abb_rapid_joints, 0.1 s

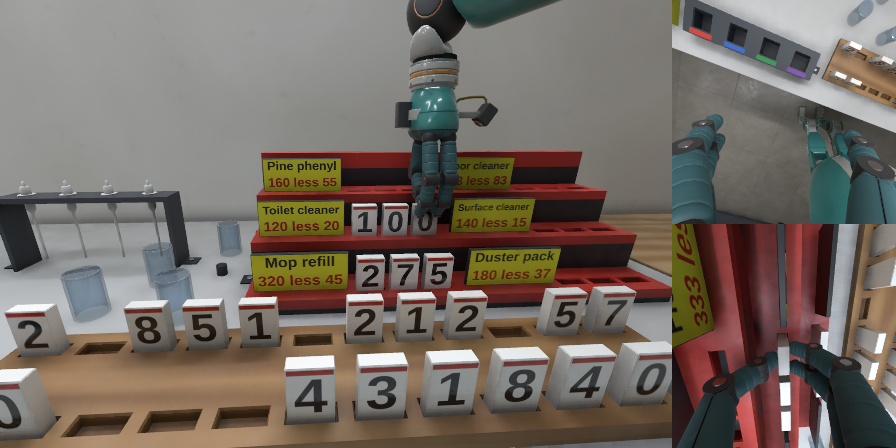R joints 101 67 -92 82 -74 81 50, 531 -297 113, -5 0 -100, -96 28 5, 8, tips 0 -13 145, 12 12 147, -12 12 147. L joints 135 96 -100 115 -61 96 -45, 361 320 295, 0 0 -100, 0 -100 0, 126, tips 0 75 145, 12 -74 147, -12 -74 147. Torso joints 471. Base. Head -21 18. Camera 195 -33 216, 89 -34 -31, -36 -93 0
T_ROB_R: MoveAbsJ [101.1,66.7,-91.6,81.9,-73.9,81.3,50.2], vmax, fine, tool0;
T_ROB_R: g_MoveTo 8.3;
T_ROB_R: Set_thumb [0.0,-13.5,145.4];
T_ROB_R: Set_index [11.5,12.2,146.9];
T_ROB_R: Set_middle [-11.5,11.6,147.0];
T_ROB_L: MoveAbsJ [135.0,95.6,-99.8,115.5,-61.0,96.4,-44.8], vmax, fine, tool0;
T_ROB_L: g_MoveTo 126.1;
T_ROB_L: Set_thumb [0.0,75.1,145.4];
T_ROB_L: Set_index [11.5,-74.1,146.5];
T_ROB_L: Set_middle [-11.5,-74.1,146.5];
Set_torso [470.9];
Set_base [0.0,0.0,0.0];
Set_head [-21.0,18.0];

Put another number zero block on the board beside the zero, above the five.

T_ROB_R: MoveAbsJ [101.1,66.8,-91.6,82.2,-73.9,81.3,50.3], vmax, fine, tool0;
T_ROB_R: g_MoveTo 12.2;
T_ROB_R: Set_thumb [0.0,-15.5,145.4];
T_ROB_R: Set_index [11.5,15.2,146.9];
T_ROB_R: Set_middle [-11.5,14.6,147.0];
Set_base [-0.2,0.1,0.0];
